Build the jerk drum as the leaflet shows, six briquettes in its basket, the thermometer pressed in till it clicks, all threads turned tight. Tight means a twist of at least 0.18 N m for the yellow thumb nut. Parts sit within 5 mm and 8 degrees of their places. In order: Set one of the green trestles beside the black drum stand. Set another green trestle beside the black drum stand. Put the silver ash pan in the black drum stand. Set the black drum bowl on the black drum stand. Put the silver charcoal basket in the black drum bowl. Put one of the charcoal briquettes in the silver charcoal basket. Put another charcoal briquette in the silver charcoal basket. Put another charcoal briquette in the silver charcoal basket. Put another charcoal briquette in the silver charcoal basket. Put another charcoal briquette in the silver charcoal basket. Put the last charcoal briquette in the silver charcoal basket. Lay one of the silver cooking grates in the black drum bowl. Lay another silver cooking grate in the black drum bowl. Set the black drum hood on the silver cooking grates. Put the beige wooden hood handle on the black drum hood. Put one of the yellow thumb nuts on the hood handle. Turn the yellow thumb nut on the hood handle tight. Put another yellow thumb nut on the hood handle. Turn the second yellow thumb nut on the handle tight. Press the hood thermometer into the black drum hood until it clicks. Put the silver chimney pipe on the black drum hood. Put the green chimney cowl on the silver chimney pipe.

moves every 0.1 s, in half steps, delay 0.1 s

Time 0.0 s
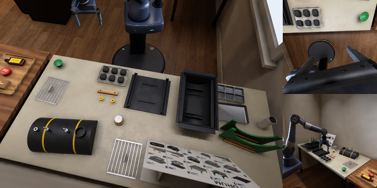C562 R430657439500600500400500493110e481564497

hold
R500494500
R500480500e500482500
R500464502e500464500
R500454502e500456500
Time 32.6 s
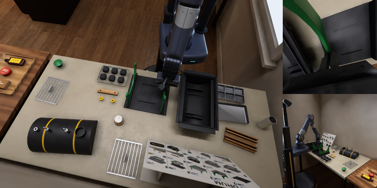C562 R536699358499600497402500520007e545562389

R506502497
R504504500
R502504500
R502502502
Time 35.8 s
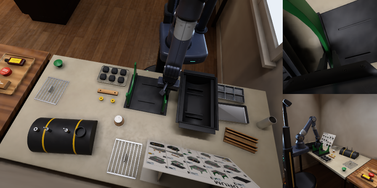C562 R538709358500600501402500520022e543569380

hold
R500482502
R500458502
R502430502500494500500
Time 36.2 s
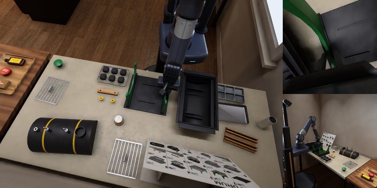C562 R538706358500600501402500520025e543568381

R502410500500486500500
R504400498500480500500
R507398495500478500500
R515400494500476500500
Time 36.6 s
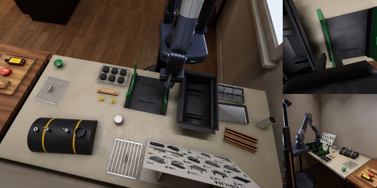C562 R539686358500600500400500508025e549557398

R523400491500474500494
R534408484500470500500
R543420476500466500500
R557440471500464500500
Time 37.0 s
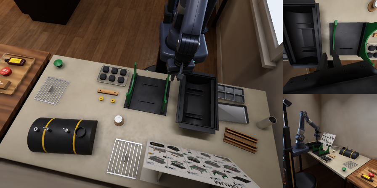C562 R545665355500600500401500487019e555550416

R569464467502464500500
R578484464502464498500
R586500461500464498500
R590510461500464500500
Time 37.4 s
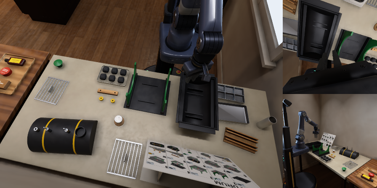C562 R561658348500600501408500460019e559550417

R592516462500466500500
R590522465498466498500
R590528465498464498500
R584536465500464498500
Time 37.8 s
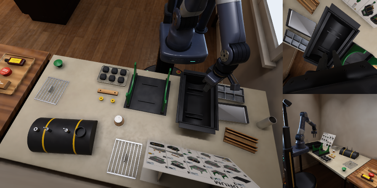C562 R581662339499600500422499437019e565553407

R580544466500464498500
R574552467500466498500
R572558467500466498500
R568562465500464498500
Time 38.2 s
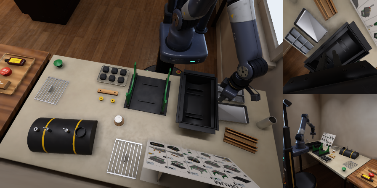C562 R599673332499600501442500419019e574559394

R566566466498464498500
R562570466498466498500
R561572468500464500500
R551570472500466500500
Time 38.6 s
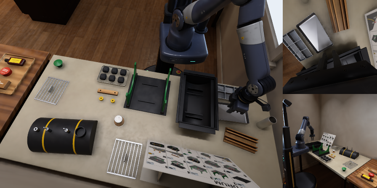C562 R614688324499600500466500406019e585571381

R541562477498472498500
R526544485498480498500
R511526495500488498500
R502510498
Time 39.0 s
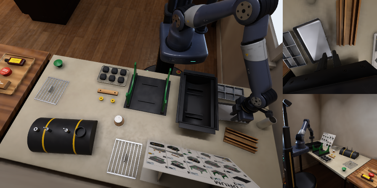C562 R622700319499600500485500401019e592582372

R498502500
hold
hold
hold
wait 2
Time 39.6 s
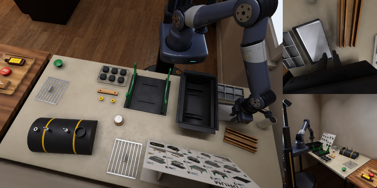C562 R623701319500600500486500401019e593583372

R496496502
hold
hold
R512512501
R526526501
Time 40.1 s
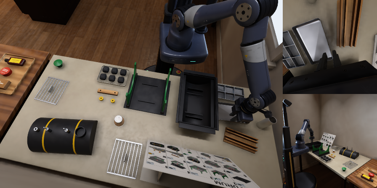C562 R623701319500600500486500401019e593583372

R534538500500498500500
R534544500
R520546500
R506540501498500500500
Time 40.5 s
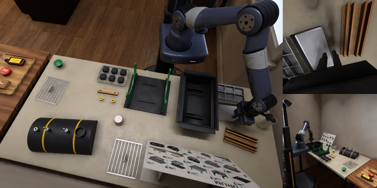C562 R630710319500600500487500401019e598590369

R498526500
R498512502
hold
hold
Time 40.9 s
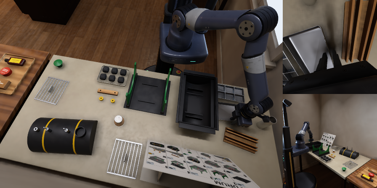C562 R630716319500600500487500401019e600594367

hold
R498498500500500500480
hold
hold
hold
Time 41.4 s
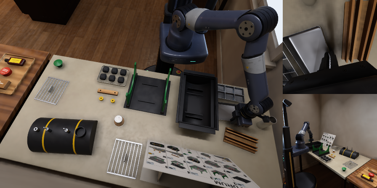C562 R630716318499600500487500401003e600595367

hold
hold
R498484502
R498460502
R496428502
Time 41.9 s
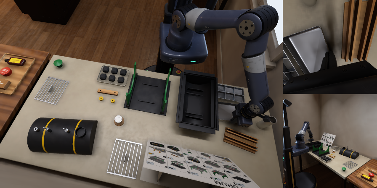C562 R630714319499600500487500401002e600594367

R493404505
R485390506
R475390507
R461396511502502500500
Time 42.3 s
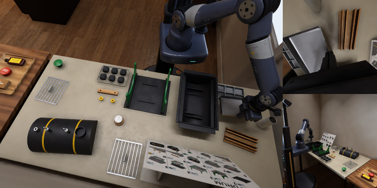C562 R628693319500600499487499401002e595582374

R445406515
R430420519
R416438522500502500500
R404456526
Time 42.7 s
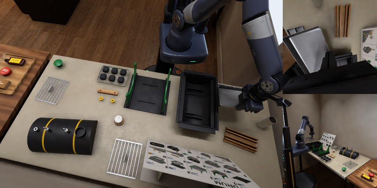C562 R615674322500600500486500401002e585569384

R397470527502502500500
R393480527
R391486528500502500500
R395490527500502502500
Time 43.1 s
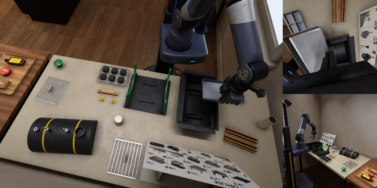C562 R592668328500600500485500401002e573560392

R395490527
R393490527502502500500
R390492526
R392492525
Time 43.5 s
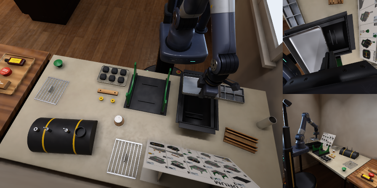C562 R569666334501600500483500401002e563556399

R392494525500502502500
R392496525
R392498525
R393502527
